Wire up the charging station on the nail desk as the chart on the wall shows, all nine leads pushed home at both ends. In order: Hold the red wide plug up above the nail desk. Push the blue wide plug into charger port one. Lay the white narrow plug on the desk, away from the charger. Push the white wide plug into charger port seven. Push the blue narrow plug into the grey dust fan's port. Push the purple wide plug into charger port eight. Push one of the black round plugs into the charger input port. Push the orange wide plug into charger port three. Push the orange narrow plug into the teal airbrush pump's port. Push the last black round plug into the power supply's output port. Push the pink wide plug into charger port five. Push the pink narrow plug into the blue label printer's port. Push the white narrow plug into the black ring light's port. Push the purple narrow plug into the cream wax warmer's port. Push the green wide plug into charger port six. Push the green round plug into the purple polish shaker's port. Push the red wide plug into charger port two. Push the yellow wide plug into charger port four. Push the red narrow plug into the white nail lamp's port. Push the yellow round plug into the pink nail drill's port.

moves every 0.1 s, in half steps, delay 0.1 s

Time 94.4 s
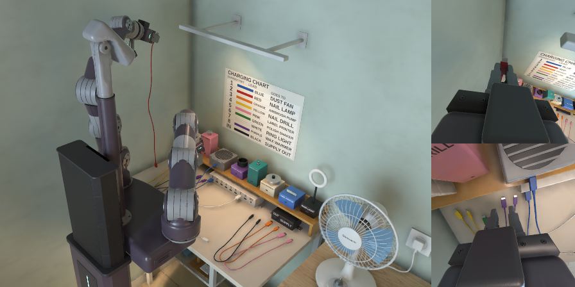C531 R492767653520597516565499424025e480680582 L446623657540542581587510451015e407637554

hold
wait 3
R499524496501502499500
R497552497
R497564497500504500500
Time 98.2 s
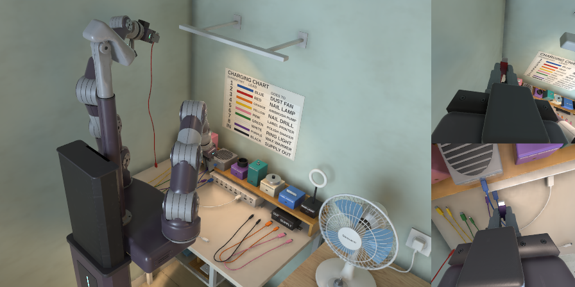C531 R508760629519597518567501426015e489660567 L446623657541542581587510451015e407637554

R578514428499496499500
R577526430499496499500
R572542434499496499500
R565554441500496497500
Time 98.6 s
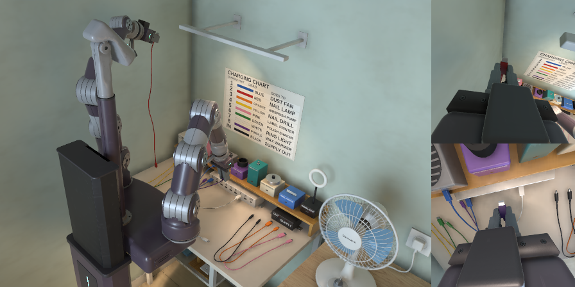C531 R525764614518597518570500428015e499657560 L446623657541542581587510451015e407637554

R552558450
R541552459500498500500
R529538470
R517526481
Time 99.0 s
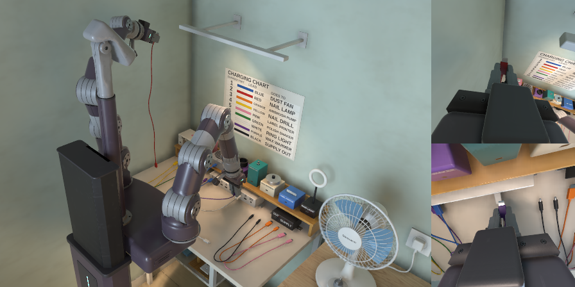C531 R536776603518597518571500430015e508662560 L446623657541542581587510451015e407637554

R509512492
R502502496
hold
hold
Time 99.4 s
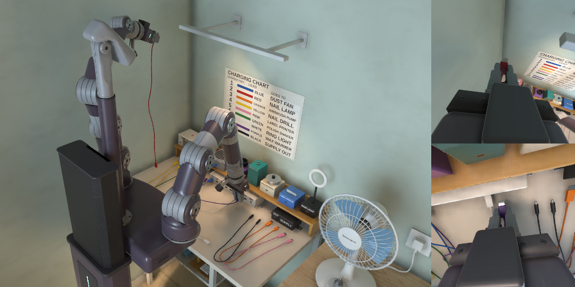C531 R539780601518597519571500430015e511664561 L446623657540542581587510451015e407637554

hold
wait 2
R503512503
R507524507
R508522506
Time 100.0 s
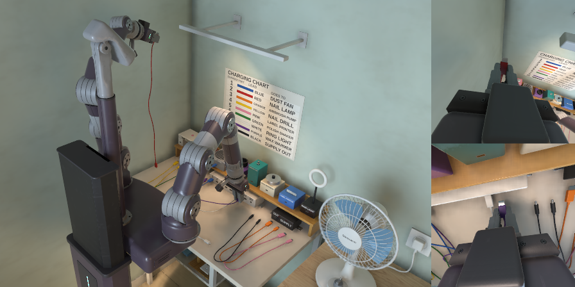C531 R539781601518597518572500430015e511665561 L446623657540542581587510451015e407637554

R507512504
R506504503
R506500506
R506498506
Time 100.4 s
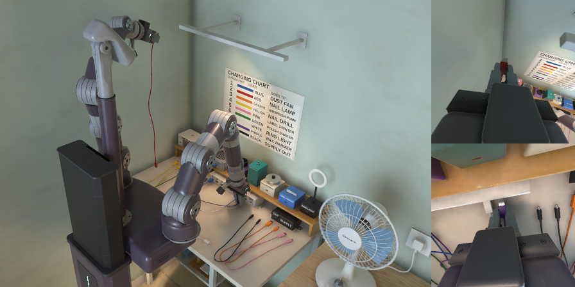C531 R540784603518597518572500430015e513668563 L446623657540542581587510451015e407637554

R506498506
R508498506
R508498506
hold
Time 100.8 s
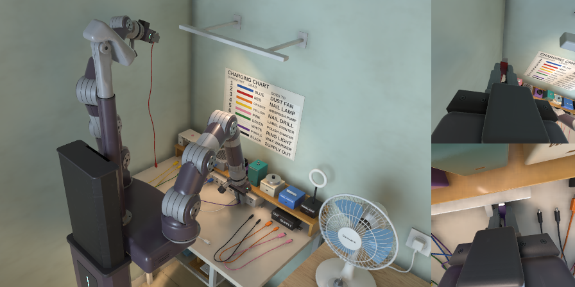C531 R542784604518597518572500430015e513669564 L446623657540542581587510452015e407637554

R506500506
hold
hold
R510500507
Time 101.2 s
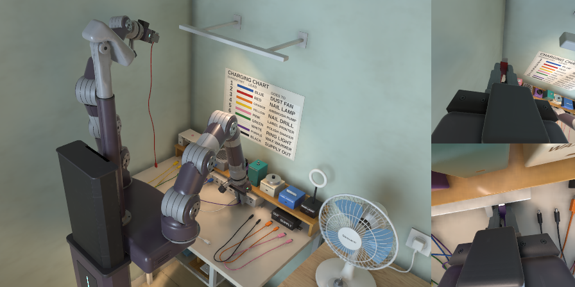C531 R542784604518597518571500430015e514669564 L446623656541542581587510452015e407637554

R512498510
R515498513
R517500515503500497500
R517500515
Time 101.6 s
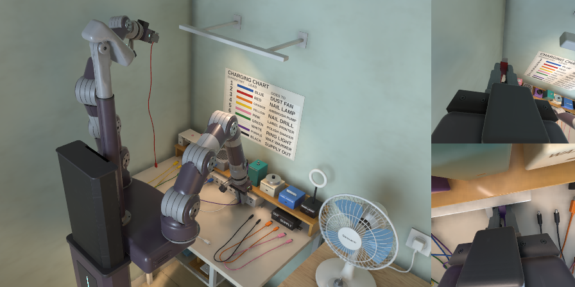C531 R543784605517597518572500430015e514669564 L446623656541542581587510452015e407637554

hold
R506498506
R501498501
hold
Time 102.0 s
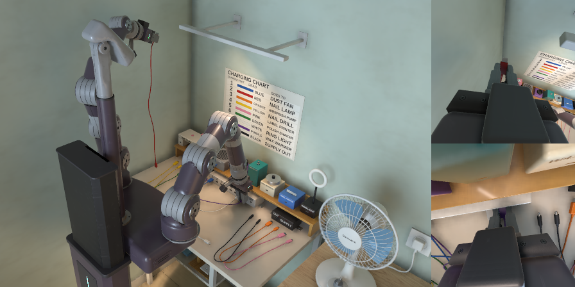C531 R543784606518597518572500430015e514670565 L446623656541542581587510452015e407637554

R501498499
hold
hold
hold
R501498501500500500510
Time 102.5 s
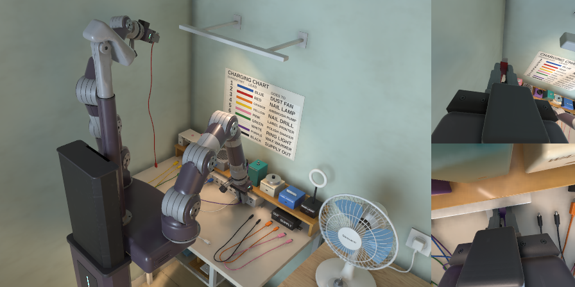C531 R543784606518596519572500430015e514669564 L446623657540542581587510452015e407637554

R501498501500500500504
hold
hold
R496488496
